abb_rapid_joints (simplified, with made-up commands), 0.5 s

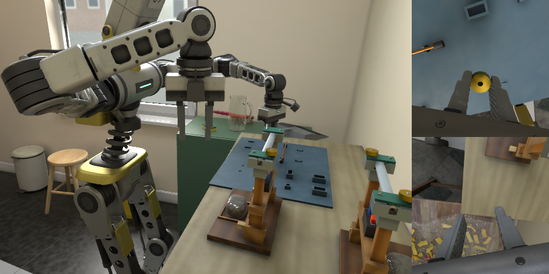R joints 125 64 -99 99 -71 109 -73, 401 -331 332, 1 0 -100, 94 35 1, 41. L joints 98 39 -103 83 -83 83 11, 518 213 152, 0 0 -100, -53 -85 0, 25. Torso joints 464. Base. Camera 583 -865 532, -27 90 -34, 96 29 2
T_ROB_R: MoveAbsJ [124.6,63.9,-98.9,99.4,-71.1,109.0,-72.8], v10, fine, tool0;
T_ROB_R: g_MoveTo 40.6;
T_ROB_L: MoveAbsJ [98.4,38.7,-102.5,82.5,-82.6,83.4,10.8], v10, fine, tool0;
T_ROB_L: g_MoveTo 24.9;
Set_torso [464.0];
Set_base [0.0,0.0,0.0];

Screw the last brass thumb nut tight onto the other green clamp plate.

T_ROB_L: MoveAbsJ [104.0,26.7,-99.0,77.2,-76.9,90.0,38.2], v300, fine, tool0;
T_ROB_L: g_MoveTo 0.2;
